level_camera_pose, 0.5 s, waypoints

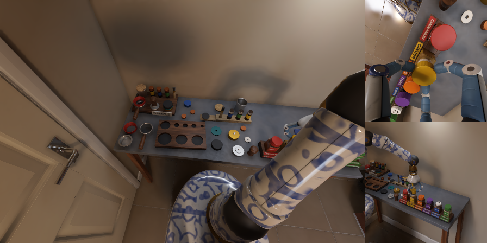R 500 578 314, -2 100 -3, 12 3 99, 41, tips 0 -32 135, 23 12 132, -24 13 133. Base. Camera 1519, 0 81 58, 100 0 0
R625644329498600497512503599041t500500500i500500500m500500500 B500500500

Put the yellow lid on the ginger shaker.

R625650329498600497513503599026t500505498i497496498m503496498
